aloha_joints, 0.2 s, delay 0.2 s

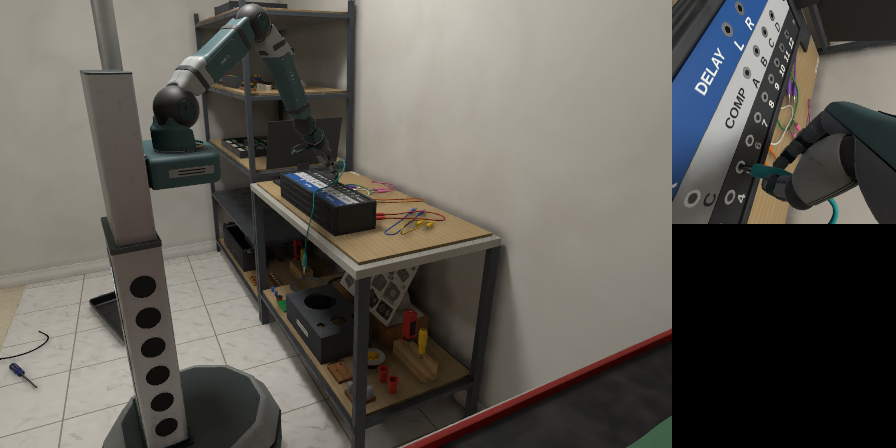R joints -16 44 110 -17 -54, 631 146 941, 41 -39 -83, 55 83 -12, 1, tips 17 36 124, 16 58 124, 7 45 63. Torso joints 735. Base. Camera -190 -1230 1339, 48 80 -35, 86 -51 0
[-0.281, 0.770, 1.914, -0.295, -0.937, 0.01, 0.017, 0.036, 0.124, 0.016, 0.058, 0.124, 0.007, 0.045, 0.063, 0.735, 0.000, 0.000, 0.000]

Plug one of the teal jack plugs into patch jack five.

[-0.277, 0.808, 1.899, -0.314, -0.941, 0.00, 0.021, 0.070, 0.106, 0.023, 0.024, 0.105, 0.007, 0.045, 0.063, 0.735, 0.000, 0.000, 0.000]
